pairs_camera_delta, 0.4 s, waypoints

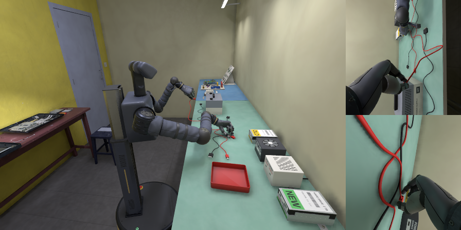R 411 147 1224, 44 80 -41, 86 -24 46, 11, tips 15 29 124, 15 65 125, 6 43 75, -10 41 66, -21 39 60. L 172 -149 1534, 53 56 63, -62 -25 74, 0, tips 15 -38 125, 16 -53 126, 6 -44 67, -10 -42 59, -21 -40 54. Base. Camera 627, -6 -93 -37

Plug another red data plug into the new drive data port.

R: position x=+0 y=+1 z=+1 rotation rx=-0.4 ry=-0.1 rz=+0.2 grip=-6 thumb thumb_x=+0 thumb_y=+4 thumb_z=+0 index index_x=+0 index_y=-4 index_z=+0 middle middle_x=+0 middle_y=+0 middle_z=+0 ring ring_x=+0 ring_y=+0 ring_z=+0 little little_x=+0 little_y=+0 little_z=-1 | L: position x=+0 y=+0 z=+0 thumb thumb_x=+0 thumb_y=-8 thumb_z=-2 index index_x=+2 index_y=+8 index_z=-2 middle middle_x=+0 middle_y=+0 middle_z=+0 ring ring_x=+0 ring_y=+0 ring_z=+0 little little_x=+0 little_y=+0 little_z=+0 | base forward=+0 left=+0 turn_left=+0.0
